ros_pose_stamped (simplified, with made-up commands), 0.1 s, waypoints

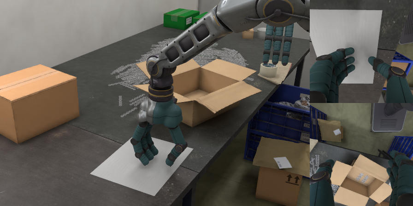R 468 -456 315, 0 0 -100, 0 100 0, 202, tips 0 -119 232, 37 116 235, 0 116 235, -37 116 235. L 828 80 41, 0 1 -100, -98 19 0, 50, tips 0 40 232, 37 -38 235, 0 -38 235, -37 -38 235. Camera 519 1231 816, 25 -87 -43, -96 -28 1
right_pose: {position: {x: 0.4681, y: -0.4565, z: 0.3149}, orientation: {x: 0.000, y: -1.000, z: -0.001, w: 0.001}}
right_gripper: {position: 0.2017}
right_thumb: {thumb_x: 0.0000, thumb_y: -0.1190, thumb_z: 0.2321}
right_index: {index_x: 0.0368, index_y: 0.1163, index_z: 0.2347}
right_middle: {middle_x: 0.0000, middle_y: 0.1163, middle_z: 0.2347}
right_ring: {ring_x: -0.0368, ring_y: 0.1163, ring_z: 0.2347}
left_pose: {position: {x: 0.8282, y: 0.0798, z: 0.0412}, orientation: {x: -0.635, y: 0.773, z: 0.003, w: 0.001}}
left_gripper: {position: 0.0497}
left_thumb: {thumb_x: 0.0000, thumb_y: 0.0404, thumb_z: 0.2318}
left_index: {index_x: 0.0368, index_y: -0.0376, index_z: 0.2348}
left_middle: {middle_x: 0.0000, middle_y: -0.0376, middle_z: 0.2348}
left_ring: {ring_x: -0.0368, ring_y: -0.0376, ring_z: 0.2348}

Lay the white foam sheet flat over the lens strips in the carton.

right_pose: {position: {x: 0.4674, y: -0.4563, z: 0.3150}, orientation: {x: 0.000, y: -1.000, z: 0.000, w: 0.001}}
left_pose: {position: {x: 0.8280, y: 0.0798, z: 0.0274}, orientation: {x: -0.635, y: 0.773, z: 0.000, w: 0.002}}
left_gripper: {position: 0.0494}
left_thumb: {thumb_x: 0.0000, thumb_y: 0.0395, thumb_z: 0.2315}
left_index: {index_x: 0.0369, index_y: -0.0374, index_z: 0.2349}
left_middle: {middle_x: 0.0000, middle_y: -0.0374, middle_z: 0.2349}
left_ring: {ring_x: -0.0369, ring_y: -0.0374, ring_z: 0.2349}
